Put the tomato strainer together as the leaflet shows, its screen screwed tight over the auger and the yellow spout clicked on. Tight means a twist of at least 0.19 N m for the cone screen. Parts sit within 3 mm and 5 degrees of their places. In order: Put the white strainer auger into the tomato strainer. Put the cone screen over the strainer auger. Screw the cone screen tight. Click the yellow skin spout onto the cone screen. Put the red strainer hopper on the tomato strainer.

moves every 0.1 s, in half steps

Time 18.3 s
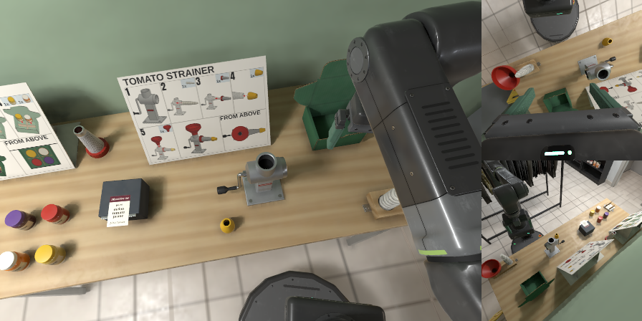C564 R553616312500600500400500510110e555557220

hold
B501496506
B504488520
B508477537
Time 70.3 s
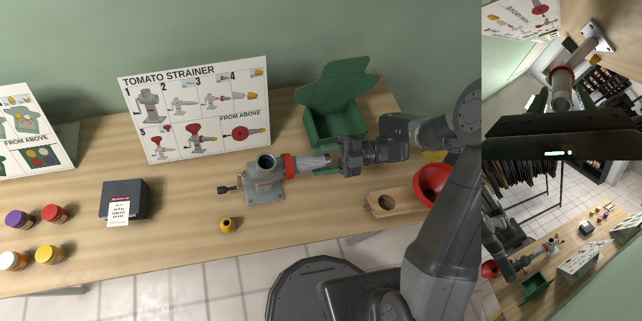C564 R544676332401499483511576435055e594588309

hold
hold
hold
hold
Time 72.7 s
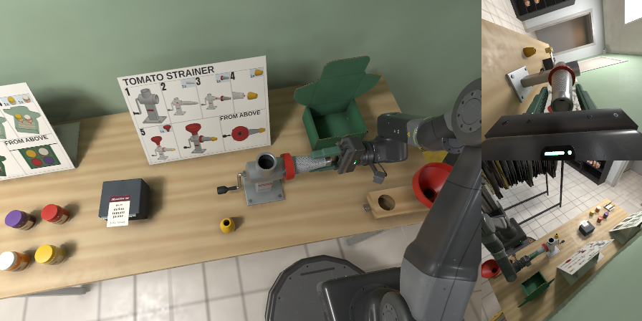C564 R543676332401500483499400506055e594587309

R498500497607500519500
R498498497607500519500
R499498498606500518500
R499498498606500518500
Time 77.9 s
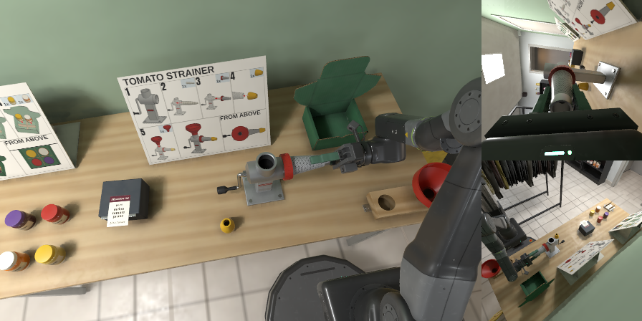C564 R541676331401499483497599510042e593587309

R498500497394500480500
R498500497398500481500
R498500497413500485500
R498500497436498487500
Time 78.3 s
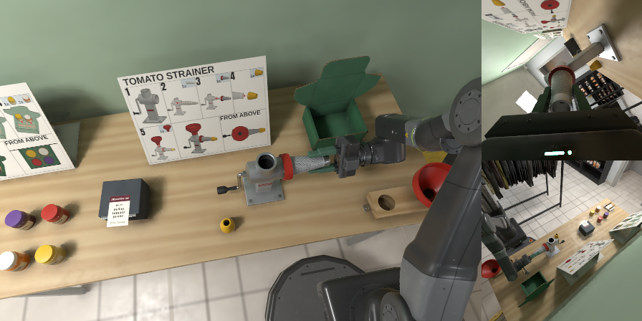C564 R541676331401499483509582443042e593587309

R499500498465498492500
hold
R499500498499500498500
hold
R498500497500500500514
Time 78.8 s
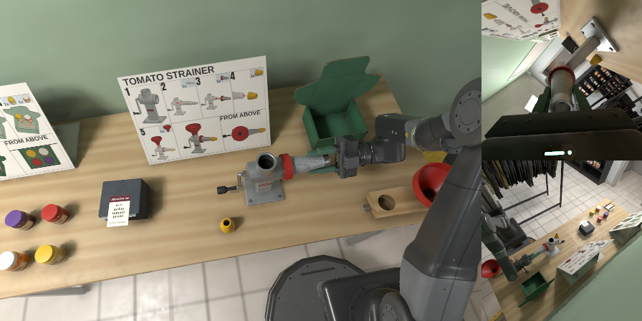C564 R541676331401499483511575435042e593587309

hold
hold
hold
R500498497504500499500
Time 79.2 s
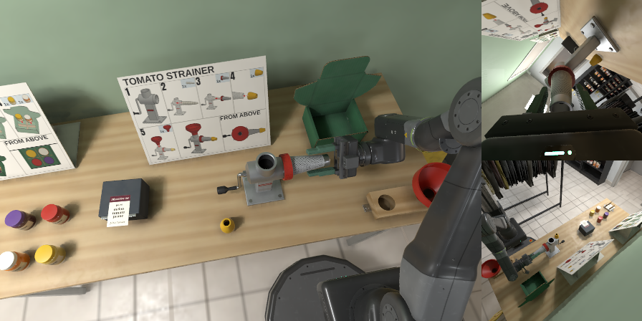C564 R541676331401499483511576435056e592587309

R502498499525500503500
R500498497550500508500
R499500498578500514500
R499500498598500517500
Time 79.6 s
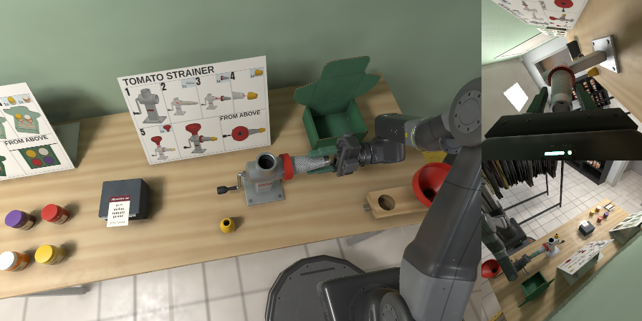C564 R541676331401500483504597476056e592587309

R499498498605500519500
R500498497607500519500
R500500497606500518500
R500500497606502518500
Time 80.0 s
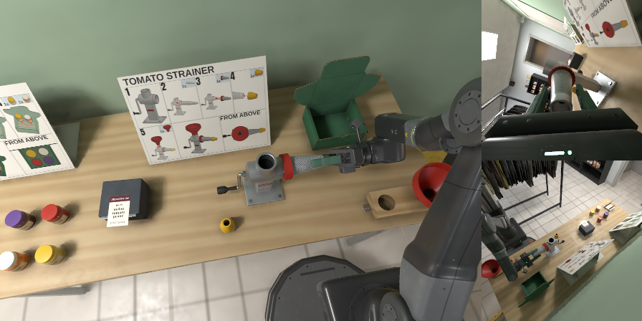C564 R541676331402500483491583554056e592587309

R499498498607500519500
R499498498607500519500
R499500498605500519500
R500500497605500519500
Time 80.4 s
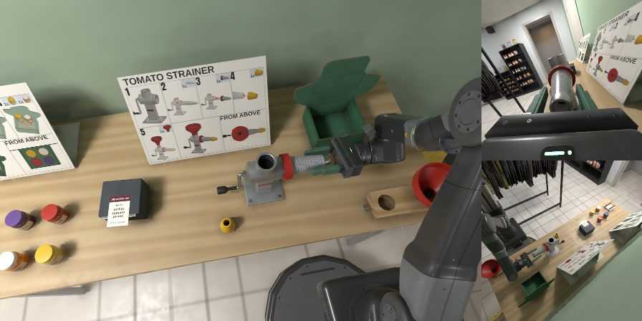C564 R541676331401500483483516597056e592587309

R502498499607500519500
R499498498607500519500
R499500498606500518500
R499500498606502518500
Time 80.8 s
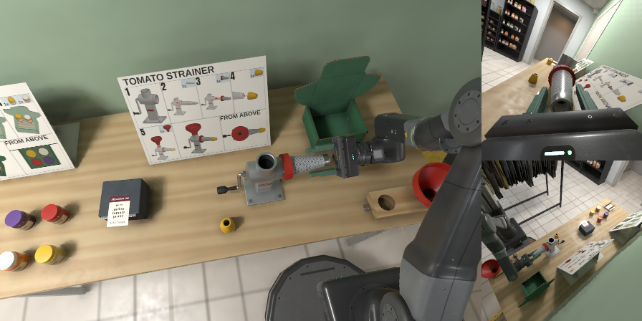C564 R541676331401500483487438577056e592587309

R500498497607500519500
R500498497607500519500
R499500498606500518500
R499500498606500518500
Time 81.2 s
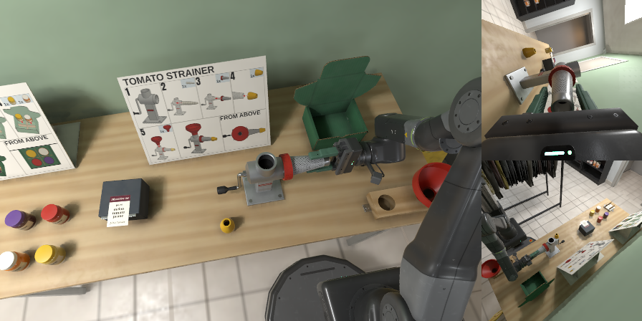C564 R541676331401500483499400507056e592587309

R500498497607500519500
R500498497607500519500
R499498498606502518500
R499500498606502518500
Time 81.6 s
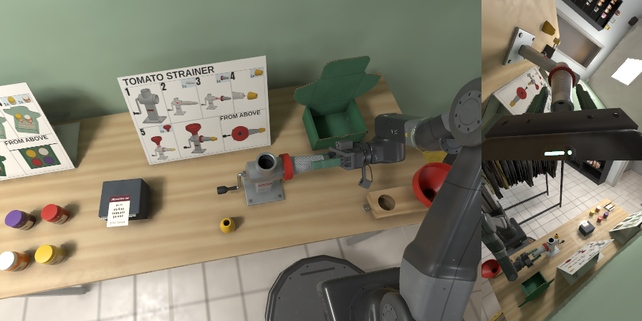C564 R541676331401500483512428432056e592587309

R500500497606500518500
R502500499606500518500
R499498498607500519500
R499498498603500517500
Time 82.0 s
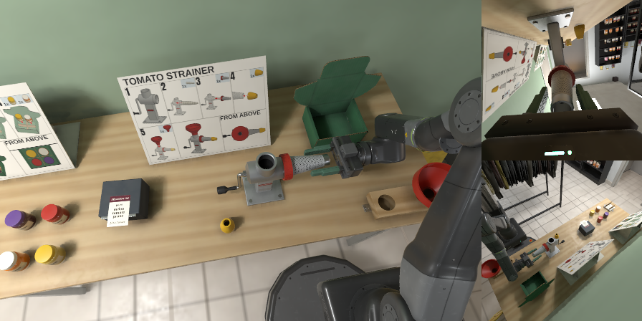C564 R541676331401500483517502402056e592587309

R500498497585500514500
R500498497563500511500
R499500498536500507500
hold
